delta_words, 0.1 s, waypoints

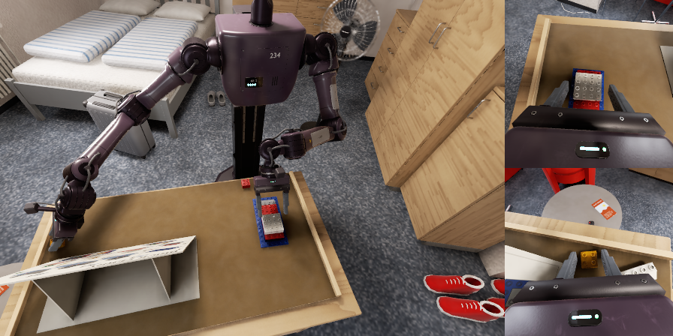R -595 738 291, -60 73 -32, -47 0 88, 46. L 100 677 377, 10 74 -66, -99 0 -15, 76. Base. Camera 781, 4 77 64, 100 -5 0

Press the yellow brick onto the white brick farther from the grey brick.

R down 7 ccw 1 L right 1 up 7 tipaway 0 B500500500
